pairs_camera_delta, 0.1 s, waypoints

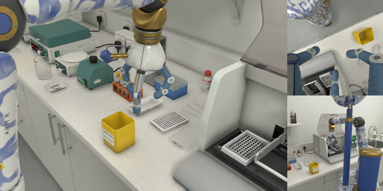R -3 4 731, -8 84 54, 24 -51 83, 66, tips 0 -49 147, 32 18 139, -32 18 139. Camera 674, -1 -86 -51

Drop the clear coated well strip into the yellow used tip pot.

position x=+50 y=+24 z=+0 rotation rx=-0.5 ry=-0.5 rz=-1.8 grip=-21 thumb thumb_x=+0 thumb_y=+11 thumb_z=-7 index index_x=-10 index_y=-6 index_z=-6 middle middle_x=+10 middle_y=-6 middle_z=-6
